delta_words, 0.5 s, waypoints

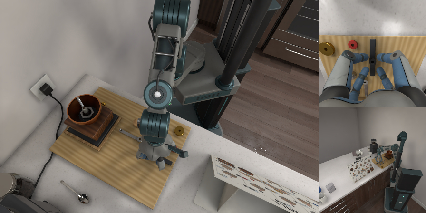R -9 743 229, 0 100 0, -95 0 -32, 39, tips 0 -29 158, 28 0 158, 0 29 158, -28 0 157. Base. Camera 1699, 0 87 50, 100 -1 0

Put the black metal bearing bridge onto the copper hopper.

R down 12 tipaway 0 close 2t500502500i497500500m500498500r502500500 B500500500
